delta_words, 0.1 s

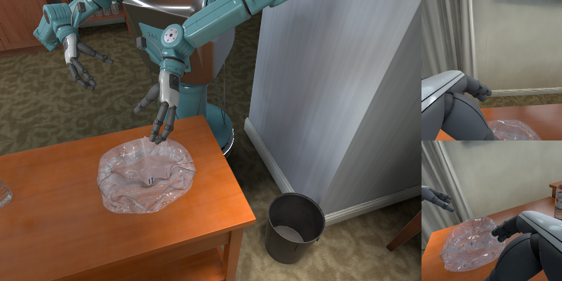R -328 508 777, 78 61 -15, -24 6 -97, 96, tips 15 -12 123, 21 106 124, 4 106 125. L -156 502 545, -61 72 -34, -49 -1 87, 96, tips 15 12 123, 21 -106 124, 4 -106 125. Camera 1401, 1 72 70, 100 -1 0

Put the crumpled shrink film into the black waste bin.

R down 22 L down 22 tipaway 0
